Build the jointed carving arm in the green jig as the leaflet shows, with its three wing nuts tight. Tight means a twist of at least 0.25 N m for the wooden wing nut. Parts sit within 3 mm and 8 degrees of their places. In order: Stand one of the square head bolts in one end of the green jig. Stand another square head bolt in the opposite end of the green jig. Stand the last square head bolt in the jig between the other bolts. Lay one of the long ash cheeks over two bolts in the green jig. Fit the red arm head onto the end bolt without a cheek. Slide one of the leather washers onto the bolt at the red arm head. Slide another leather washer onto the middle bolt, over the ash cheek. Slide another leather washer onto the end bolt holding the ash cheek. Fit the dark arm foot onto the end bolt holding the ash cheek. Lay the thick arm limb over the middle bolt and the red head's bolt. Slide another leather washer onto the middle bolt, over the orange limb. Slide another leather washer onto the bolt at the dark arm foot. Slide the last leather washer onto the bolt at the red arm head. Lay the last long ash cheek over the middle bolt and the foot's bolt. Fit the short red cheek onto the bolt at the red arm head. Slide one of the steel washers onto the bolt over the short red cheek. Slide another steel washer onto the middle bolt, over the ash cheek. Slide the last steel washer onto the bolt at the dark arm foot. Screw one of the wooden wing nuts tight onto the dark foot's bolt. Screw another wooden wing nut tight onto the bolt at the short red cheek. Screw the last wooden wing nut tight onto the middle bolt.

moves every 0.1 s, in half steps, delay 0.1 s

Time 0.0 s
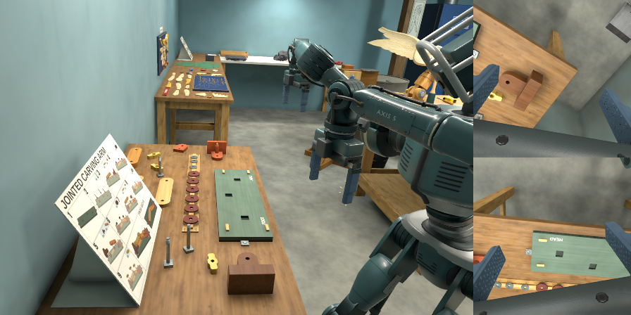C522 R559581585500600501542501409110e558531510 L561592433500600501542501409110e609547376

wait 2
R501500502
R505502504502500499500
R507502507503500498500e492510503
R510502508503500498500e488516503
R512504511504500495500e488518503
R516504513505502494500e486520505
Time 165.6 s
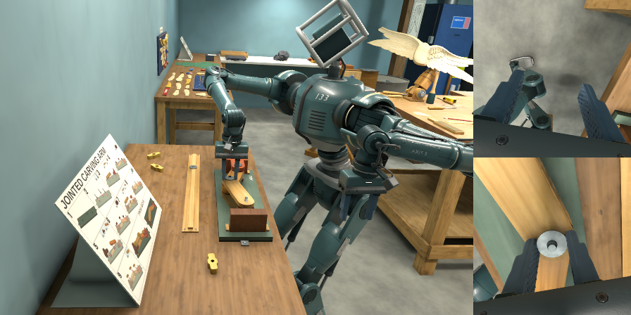C522 R503639536500600501400500490031e483564605 L587622455500600500401500485060e661579462

hold
R500500500
hold
R500500500500500500514
hold
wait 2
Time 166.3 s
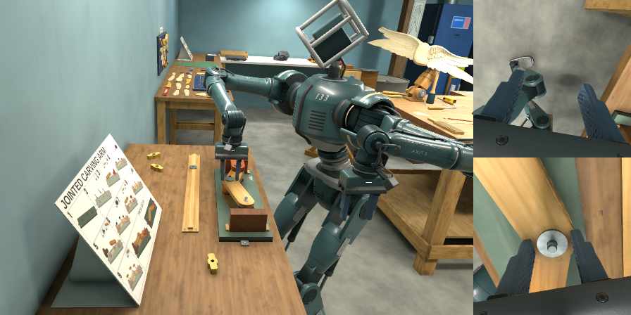C522 R503639536500600501400500490045e483564605 L587622455500600500401500485060e661579462

R498496501500500500506
R495474506e501480509
R488458518
R469476547
R448506577
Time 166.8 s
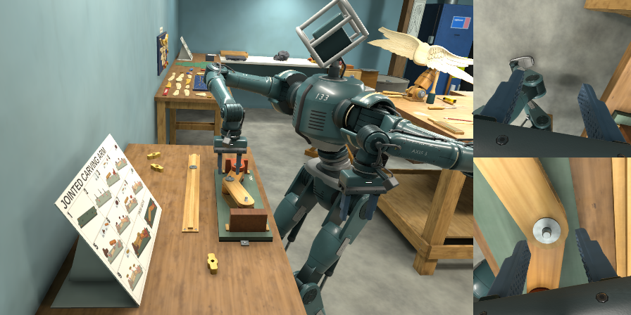C522 R499634541500600501400500490051e482561612 L588622455500600500401500485060e661579462

R437522592
R437524592
R435524590503500501500e505510589
R435524590e511506587
R435522590
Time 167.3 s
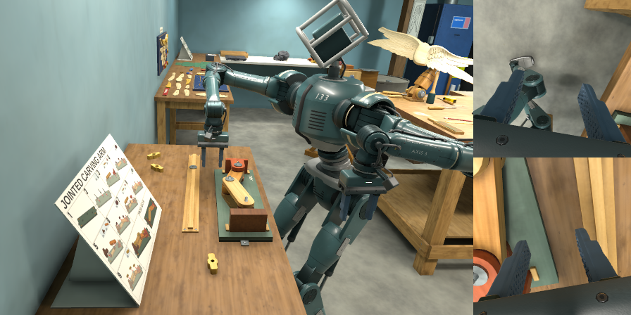C522 R482640566501600502400501491051e482564637 L587622455500600500401500485060e661579462

R437524592
R440524589
R443522583
R455516562
R472510541
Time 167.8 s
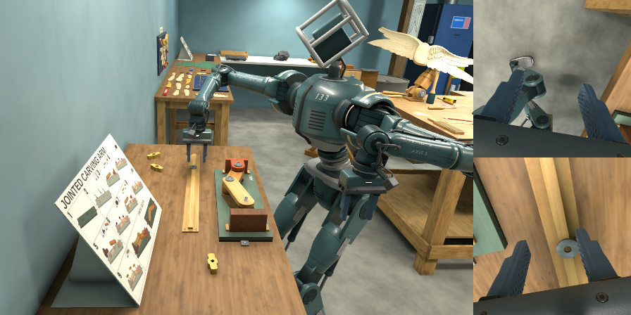C522 R467646588501600501400501490051e487569656 L587622455500600500401500485060e661579462

R485504520
hold
R500500500
hold
R500502500
R499512506
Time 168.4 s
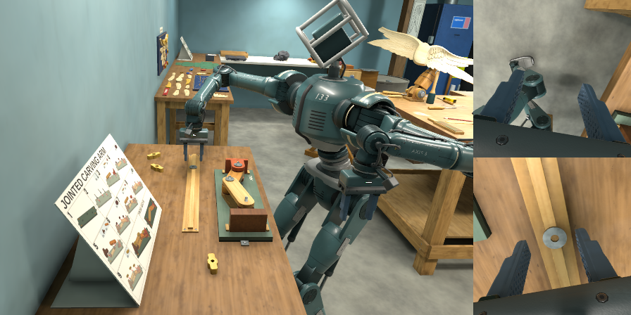C522 R465646591501600502400501490051e488569658 L587622455500600500401500485060e661579462

R499526513500500500492
R498534516e501504502
R498536516e500506500
R498530508
R499522503
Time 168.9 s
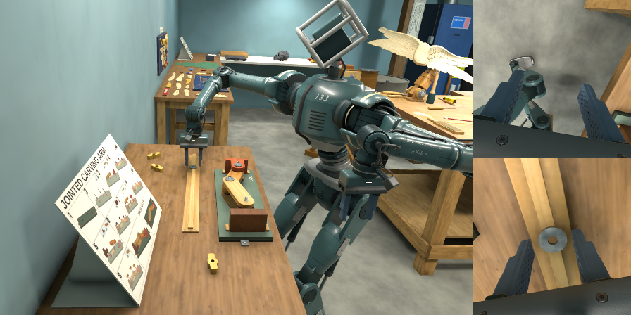C522 R465655594501600502400501490043e489571658 L587622455500600500401500485060e661579462

hold
R502502499
R502500499500500500460
R500500500500500500460
R500500500500500500460
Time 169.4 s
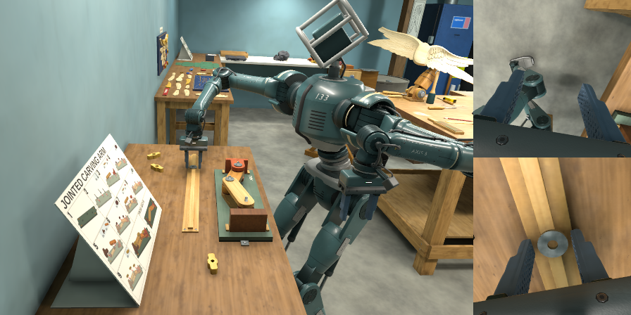C522 R465656594501600502400501490032e488572658 L587622455500600500401500485060e661579462

hold
R500496500
R502476499
R506452491
R517434472
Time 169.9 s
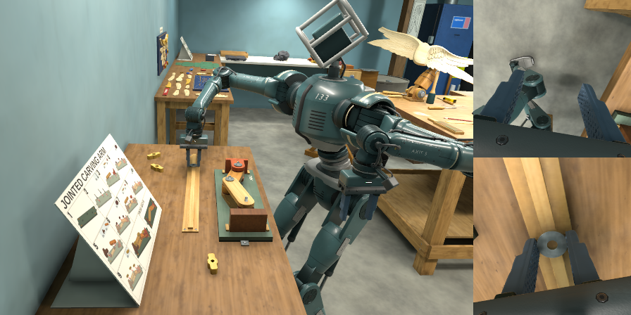C522 R465651593501600502400501490031e489570659 L587622455500600500401500485060e661579462

R528426449
R538436431
R546454418e478468440
R549472411
R552480409
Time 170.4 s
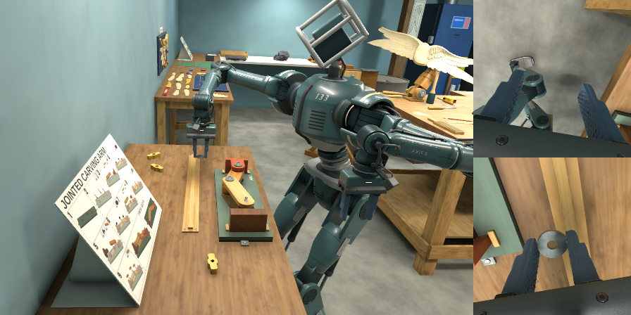C522 R476636574500600502400501491031e484563646 L587622455500600500401500485060e661579462

R553486408
R551486407
R551486407
R551486407
R552486409e507484403
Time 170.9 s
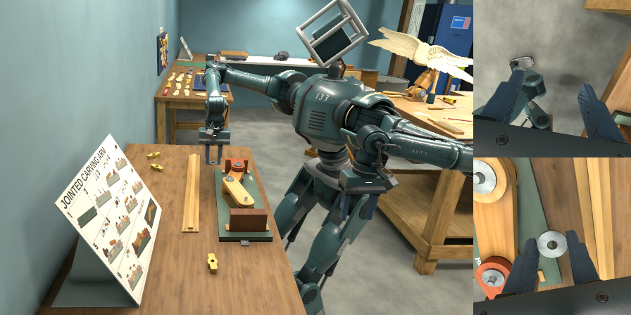C522 R490632549500600502400500491031e481561621 L587622455500600500401500485060e661579462

R553484408e512488404
R551484407e518494406
R551486407e525496405
R551488407
R552494409
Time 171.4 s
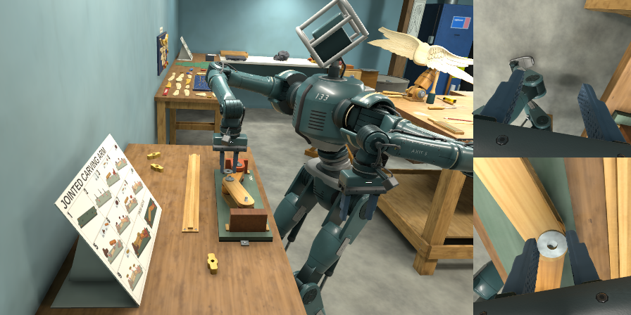C522 R504628524500600502400500491031e487558594 L587622455500600500401500485060e661579462

R548508414
R542520420
R532522440
R520518462
R509512484
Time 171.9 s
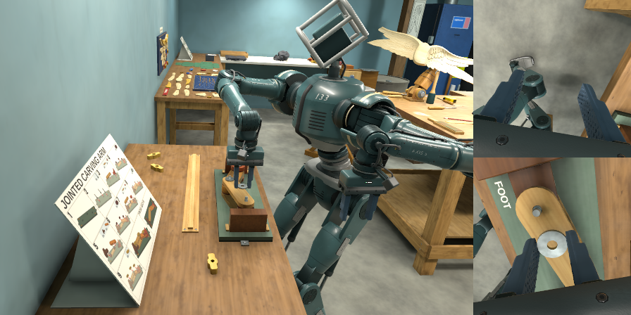C522 R514632505500600502400500491031e497563576 L587622455500600500401500485060e661579462

hold
hold
hold
R505500489
R508502480
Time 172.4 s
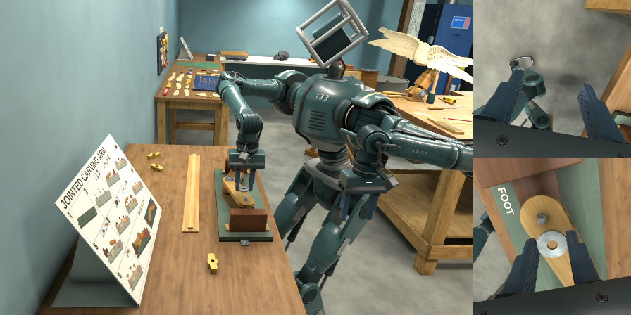C522 R514633504500600501400500491031e498564575 L587622455500600500401500485060e661579462

R511506478
R508508480
R505508487
R503508493
R501512497
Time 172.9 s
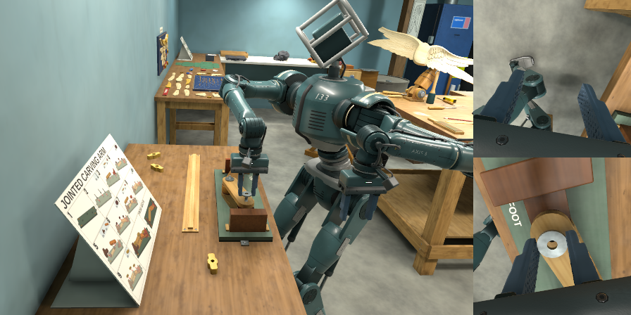C522 R516635500499600502400500490031e501565571 L587622455500600500401500485060e661579462

R500516500
R500516500
R500514500
R500512500
R500510500
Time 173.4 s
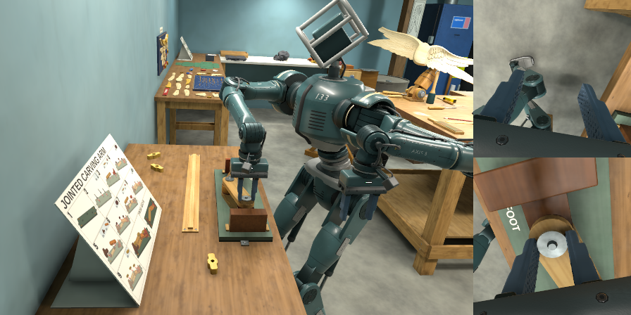C522 R516639500500600502400500490031e501568570 L587622455500600500401500485060e661579462

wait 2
R500500500
hold
R500500500500500500514 L494502499500500500486
L473508496
R500496500 L446516491
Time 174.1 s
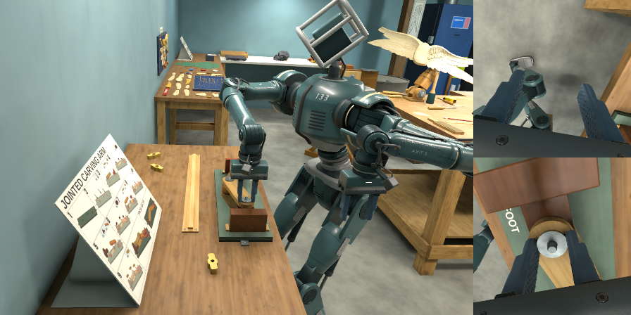C522 R516639499499600502400500490039e501568570 L586622454500600500401500485050e659578460

R498476504500502500500 L419522485500498500500
R496456515 L402528484
R489460548500508500500 L395530484500498500500
R483476582500514500500 L392530484498496501500
R478488602500516500500 L392528484
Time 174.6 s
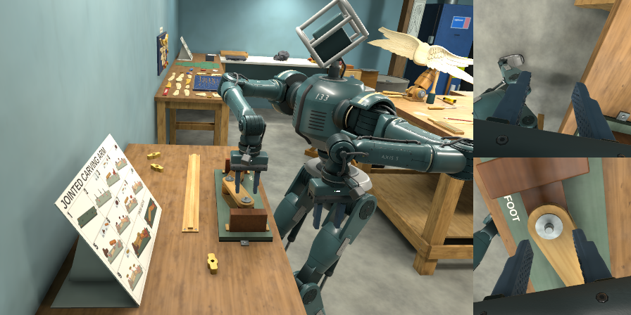C522 R515632507499600501400499495045e495562580 L562629450500600501401500484046e634574448

R477492605500516500500 L394528483498498501500
R479492604500516500500e462474594 L394530483e392494491
R477494605502516499500e469476596 L394530483498498501500
R477494605502516499500 L393526481
R477494605500516500500 L393528481499498503500
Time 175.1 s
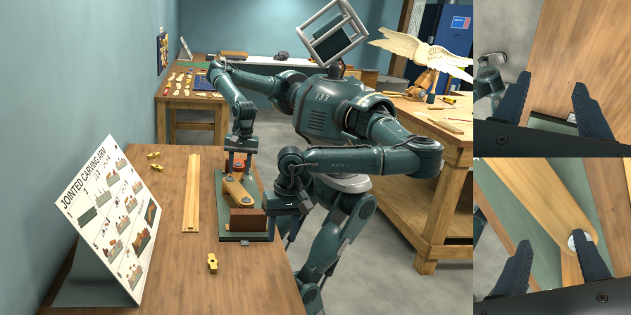C522 R509629535499600501400499510045e484555606 L534637446500600500402500482046e605573446

R476494603500516500500 L394530483499496503500
R477494605502516499500 L396528482
R476494606502518499500 L397526483
R477494605502518499500e513500615 L402524484498498501500
R476494603500516500500e524500617 L426520487
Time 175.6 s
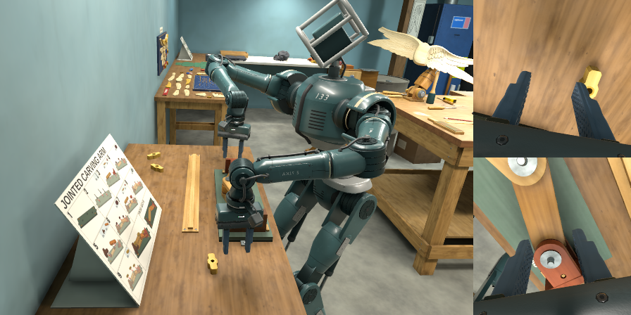C522 R503627563500600500403500526045e484555636 L505645441500600500402500480046e575579455

R476494603500516500500 L453512491
R479494604503516501500 L477504494
R479494604503516501500
R476492603501516502500
R474492605500516500500 L502500499
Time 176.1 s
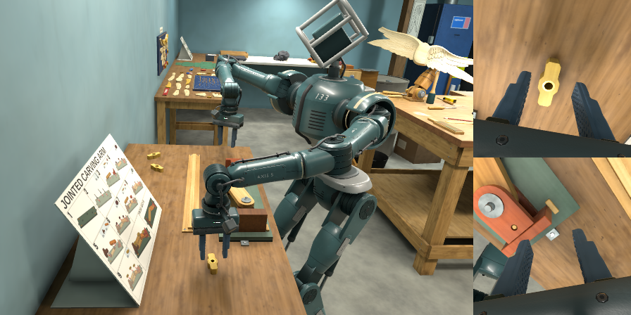C522 R497625591500600500408500540045e496562669 L496648439500600500402500479046e568581460

R474494605502516499500
R477494605503516501500
R476492606501516502500
R474492605501518502500
R475492602503516501500
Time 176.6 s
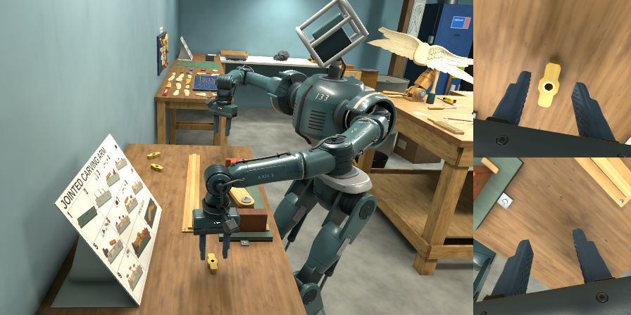C522 R491623619500600499415501553045e520577691 L496648439499600500402499479046e568581460

R479494594503514501500e567550527
R484496572502512499500
R488496547502508499500
R494496523
hold
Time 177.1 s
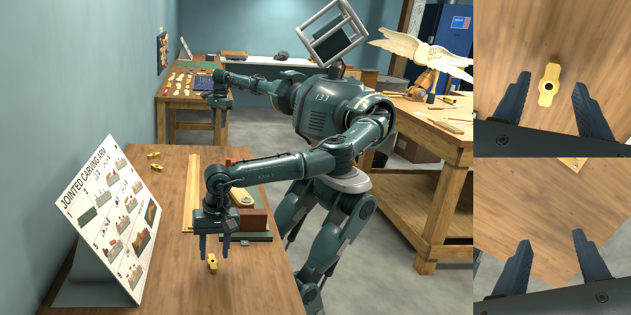C522 R487622638501600500421501562045e531585696 L496648439499600500402499479046e568581459

R498500501
hold
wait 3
L501500497
hold
L500500500
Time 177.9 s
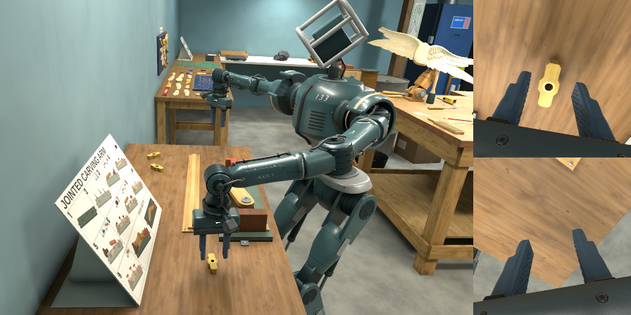C522 R486622638501600500421500562045e531585696 L496648439499600500402499479046e568581459

hold
hold
L498512511e498498501
L496524522502500499490
L496534522
L496538515
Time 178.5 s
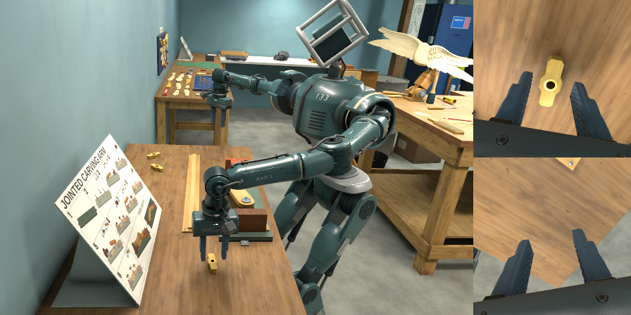C522 R486622638501600500421500562045e531585696 L496652442500600500402500479036e567583460

L497532507
L501522502
L502512499
hold
hold
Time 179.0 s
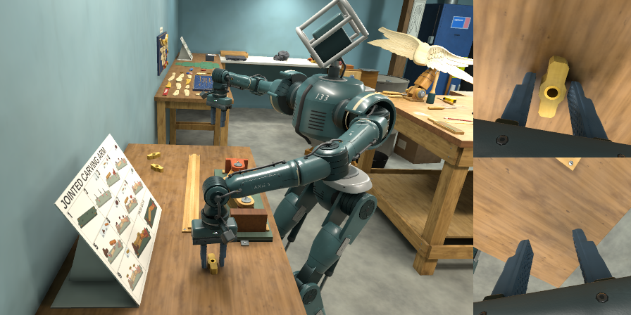C522 R486622638501600500421500562045e531585696 L496657443500600500402500479036e566585461

L498500501500500500464
hold
hold
hold
L501496502
L502476506
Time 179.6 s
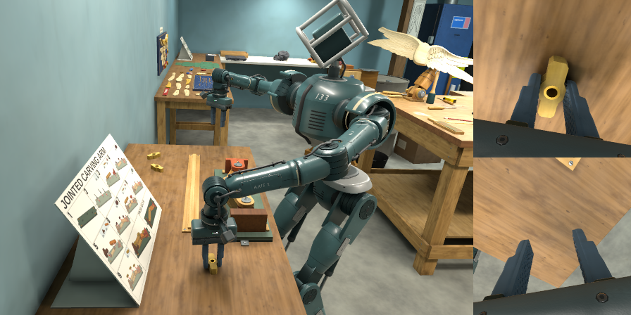C522 R486622638501600500421500562045e531585696 L495658443500600500402500479025e566585461

L506454515501496502500
L514444546501490502500
L523444576500484500500e532458473
L528446590499482498500
L529446592502480499500
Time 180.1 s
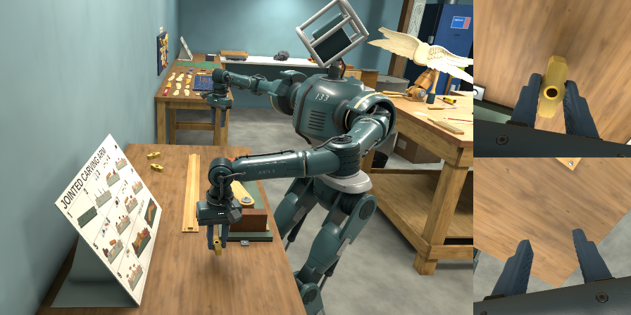C522 R486622638500600500421500562045e531586696 L499645456499600500404499471025e574576455

L530446593502480499500
L528448595502480499500
L528450595502480499500
L528454595502480499500
L528474597502480499500e488478508
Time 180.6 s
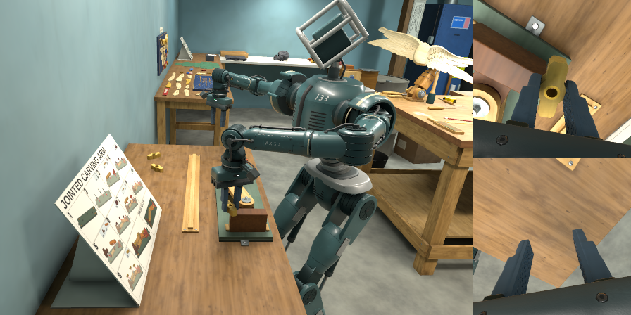C522 R486622638501600500421500562045e531585696 L507631481499600500412499453025e577570454

L527498593502482499500
L521512570502486499500
L513516544502490499500
L505510521
L502504506
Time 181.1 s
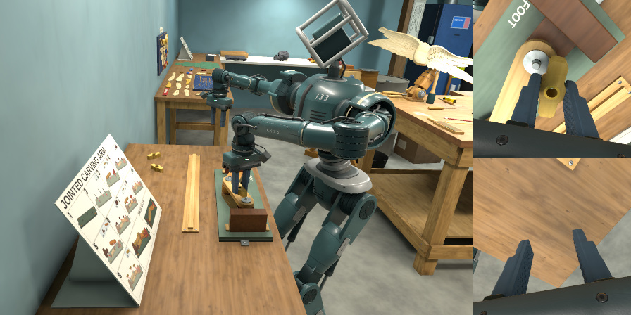C522 R486622638501600500421500562045e531585696 L512631499500600501418500442025e573569456

hold
L500500500
L500500500
L511502498
L519504496
L522504497
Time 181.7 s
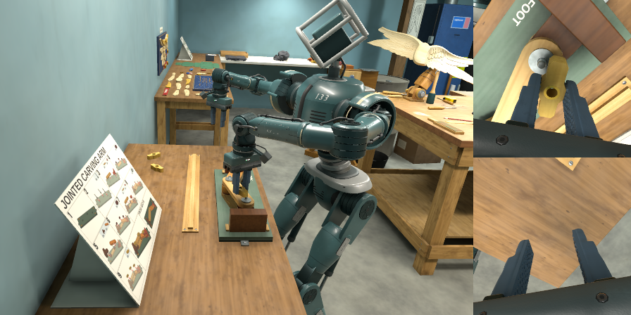C522 R486622638501600500421500562045e531585696 L514631499500600501418500442025e575569455

L522504497
L516506499
L506510498
L502516499
L500520500500506500500
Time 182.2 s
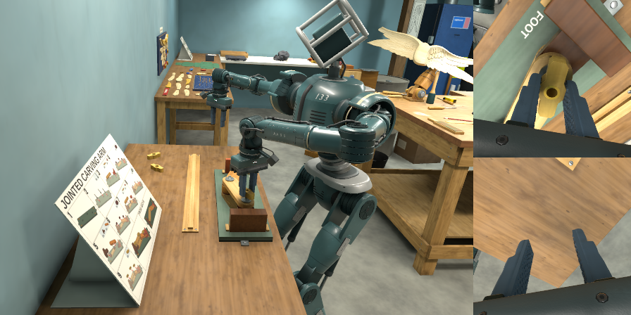C522 R486622638501600500421500562045e531585696 L518633499500600501418500442025e577570454

L500514500498532501500
L500506500498562501500e498498501
L499506498500580500500
L499506498500586500500
L497506499500588500500
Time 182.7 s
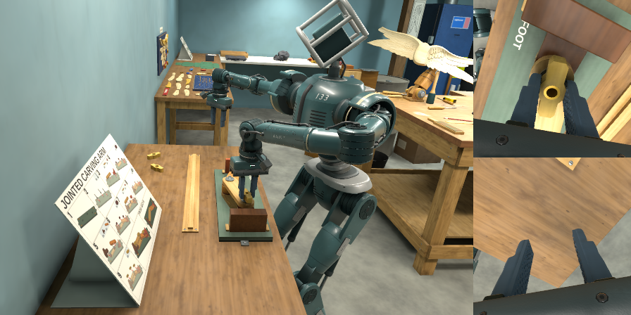C522 R486622638500600500421500562045e531585696 L518635499500600501401500486025e577571454

L498506501500590500500e498500501
L498506501500588500500
L498506501500586500500
L498506501500576500500
L500506500500562500500
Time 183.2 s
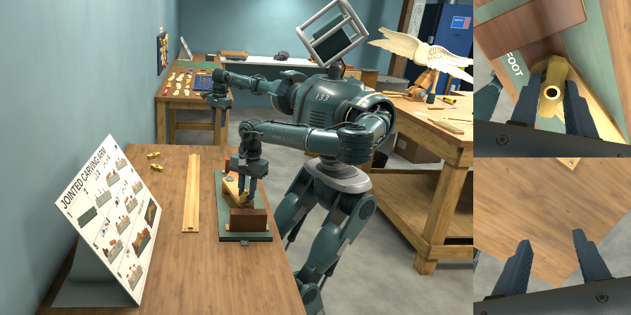C522 R486622638500600500421500562045e531585696 L517635499500600500421500561025e577571454

L500506500500538500500
hold
hold
hold
L500506500500500500533
